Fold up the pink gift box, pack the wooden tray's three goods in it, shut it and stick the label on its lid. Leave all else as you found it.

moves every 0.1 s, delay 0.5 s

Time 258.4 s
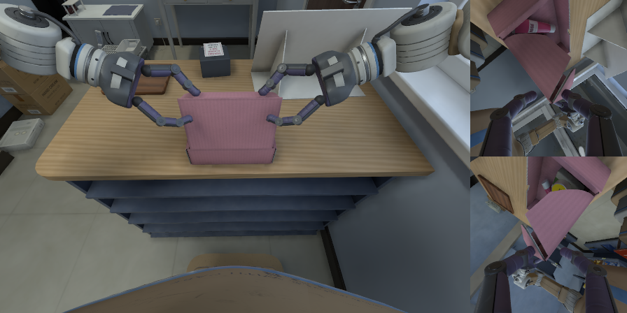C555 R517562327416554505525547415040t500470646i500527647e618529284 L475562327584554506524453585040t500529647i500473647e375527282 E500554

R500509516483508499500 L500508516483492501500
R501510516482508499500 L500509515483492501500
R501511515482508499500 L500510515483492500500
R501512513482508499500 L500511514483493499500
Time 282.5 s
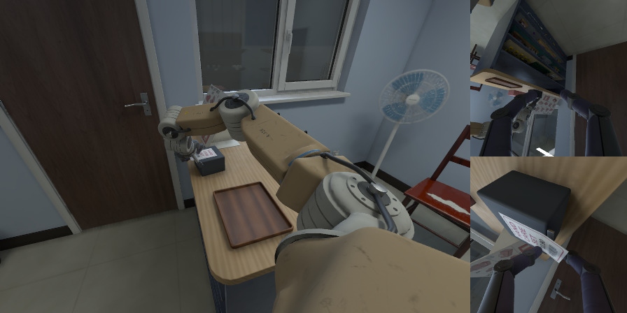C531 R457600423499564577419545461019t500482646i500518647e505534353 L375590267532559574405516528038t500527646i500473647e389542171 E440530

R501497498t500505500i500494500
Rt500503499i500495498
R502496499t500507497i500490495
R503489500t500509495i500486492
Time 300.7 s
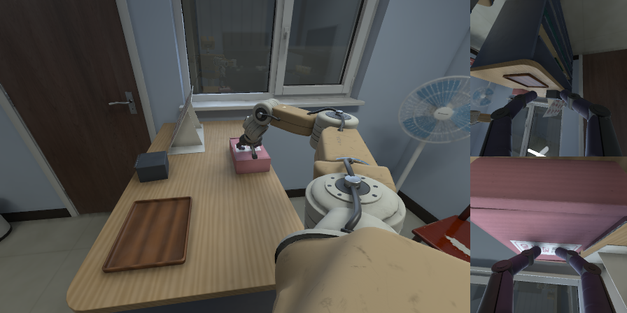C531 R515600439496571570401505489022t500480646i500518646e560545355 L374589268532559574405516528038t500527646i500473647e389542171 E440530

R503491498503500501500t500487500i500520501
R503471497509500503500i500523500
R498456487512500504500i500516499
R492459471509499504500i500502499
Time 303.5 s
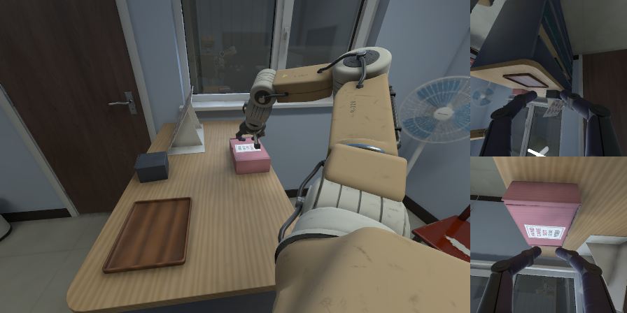C531 R515583425495572569401504489020t500481645i500518646e562515347 L374589267532559574405516528038t500527646i500473647e389543171 E440530

R501505498
R501504497500500498500t500499500i500501500
R502504497
Ri500502501
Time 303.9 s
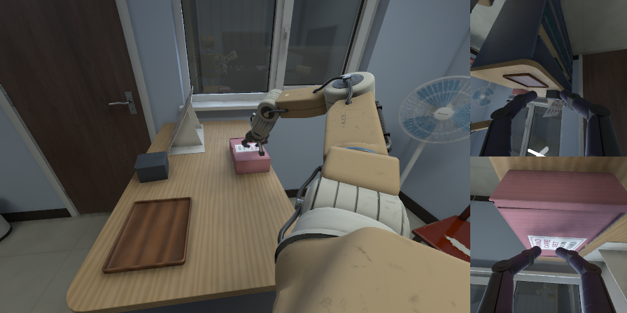C531 R521597435494572569401503489023t500480646i500519647e562525351 L374590267532559574405516528038t500527646i500473647e389543171 E440530

hold
Ri500503501
R502501497t500493500i500510501
R500483495t500484500i500519501
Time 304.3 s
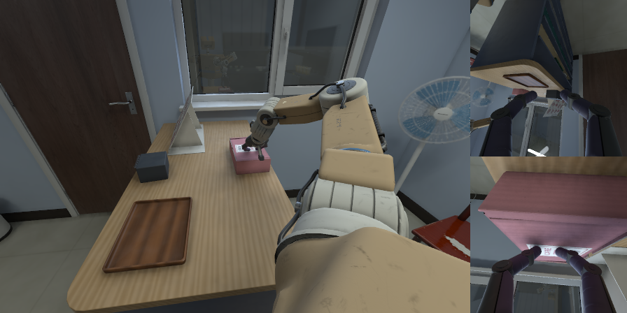C531 R521600437496571570401505489022t500480646i500519646e561527353 L374589268532559574405516528038t500527646i500473647e389543172 E440530

R497462493t500482499i500521501
R487451489t500491500i500511500
R479454483t500499500i500501500
R474456481t500503501
R474460482t500503500i500497500
R485476488i500498500
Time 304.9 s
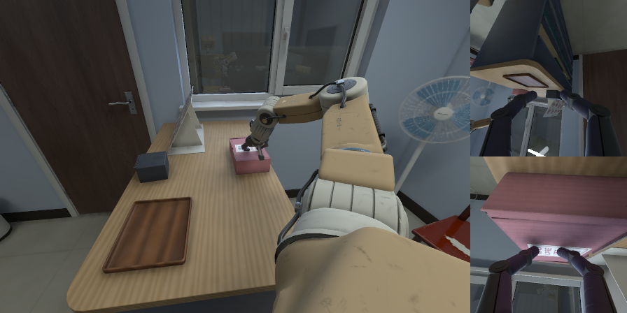C531 R521598436496572570401506489036t500473646i500525646e561526352 L374589267532559574405516528038t500527646i500473647e389542171 E440530

R495490494
hold
hold
hold
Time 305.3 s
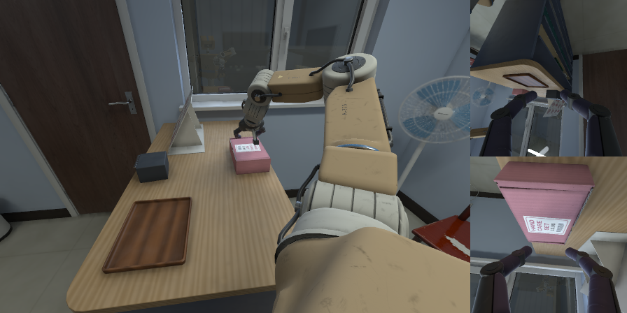C531 R513579430496571570401506489054t500465646i500535647e557514349 L374589267532559574405516528038t500527646i500473647e389542171 E440530

hold
hold
R502497499
hold
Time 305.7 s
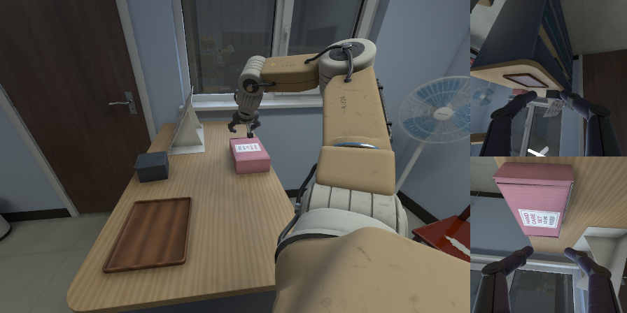C531 R509573428497572569401506489050t500467646i500534647e554510348 L374589267532559574405516528038t500527646i500473647e389542171 E440530

R501498498
hold
hold
hold
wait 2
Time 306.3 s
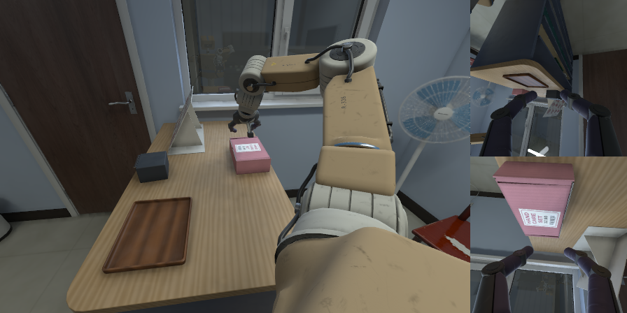C531 R509573428496572569401506489050t500467646i500533647e554510348 L374589267532559574405516528038t500527646i500473647e389542171 E440530

hold
hold
hold
hold
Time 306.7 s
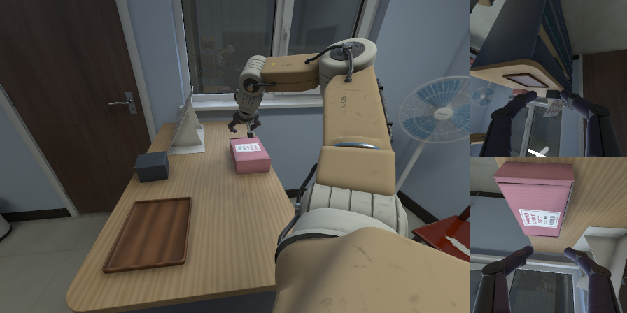C531 R509573428496572569401506489050t500467646i500533647e554510348 L374589267532559574405516528038t500527646i500473647e389542171 E440530

hold
hold
hold
hold
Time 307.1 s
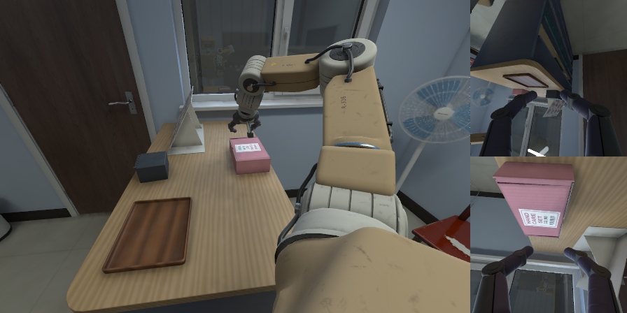C531 R509573428496572570401506489050t500467646i500533647e554510348 L374589267532559574405516528038t500527646i500473647e389542171 E440530

done
